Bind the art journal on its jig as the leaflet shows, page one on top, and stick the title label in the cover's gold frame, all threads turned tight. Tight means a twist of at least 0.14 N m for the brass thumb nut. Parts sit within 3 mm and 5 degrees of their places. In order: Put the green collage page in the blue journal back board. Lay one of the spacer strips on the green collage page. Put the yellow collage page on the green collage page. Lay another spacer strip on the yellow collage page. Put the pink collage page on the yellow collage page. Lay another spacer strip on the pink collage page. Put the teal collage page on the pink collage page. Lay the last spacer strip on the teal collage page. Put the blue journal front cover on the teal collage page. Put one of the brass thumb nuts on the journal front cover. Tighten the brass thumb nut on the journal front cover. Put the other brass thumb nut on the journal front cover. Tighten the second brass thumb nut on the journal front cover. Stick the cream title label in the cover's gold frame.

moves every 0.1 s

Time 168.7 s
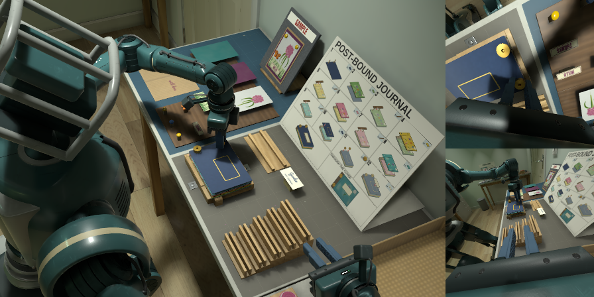C545 R547708391464531588592496539018e503727321 L500741492501600499531500595020e438697534

L499500500500555500500
L499500500500555500500
L499500500500555500500
L499500500500556500500
L500500501500555500500e501495500
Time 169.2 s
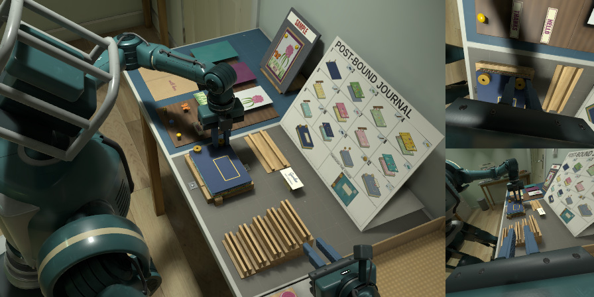C545 R547708391464531588592496539018e503727321 L500741492501600499594500534020e438696534

L500500501501556500500
L500500501501555500500
L500500501500556500500
L500500500500557500500
L499500500500557500500e501495500
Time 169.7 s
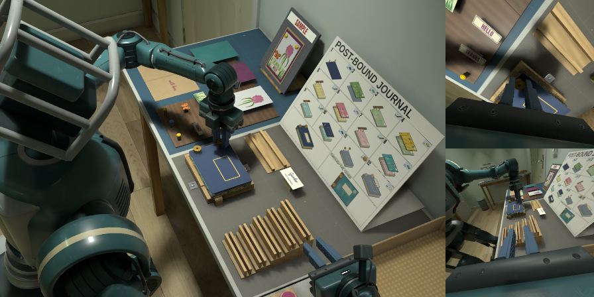C545 R547708391464531588592496539018e503727321 L500741493501600499571499429020e438695534

L499500500500556500500
L499500500500552500500
L500500500500533500500
L500500500500514500500
hold
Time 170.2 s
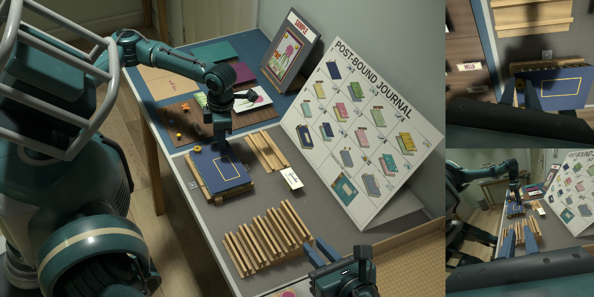C545 R547708391464531588592496539018e503727321 L500741492501600499509499400020e438694534

hold
hold
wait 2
L500500500500522500500
L500500500501540500500
L500500500501532500500
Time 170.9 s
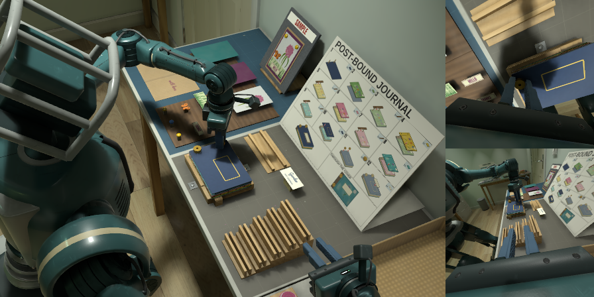C545 R547708391464531588592496539018e503727321 L500741492501600500474500403020e438693534

hold
hold
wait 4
L500500500500500500510
hold
hold
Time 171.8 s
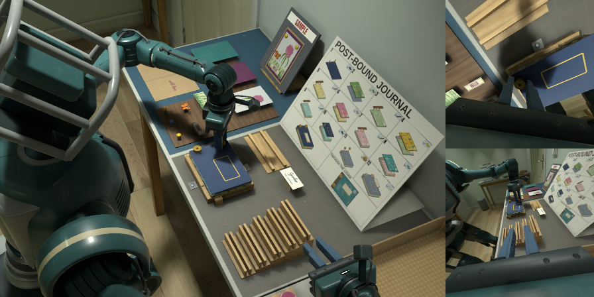C545 R547708391464531588592496539018e503727321 L500741492501600500470500405029e438693534

hold
hold
hold
L500490500500500500515
L501480500499499500500
L507477496499494500500
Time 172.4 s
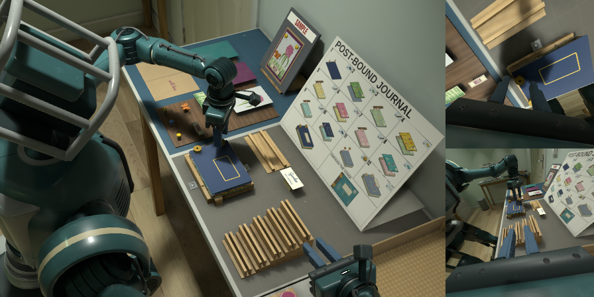C545 R547708391464531588592496539018e503727321 L501736492501600499471499404044e439692534

L513480492498486500500e512489495
L518485488497475500500
L522490486496467499500
L524494485495464499500
L525495484494463500500
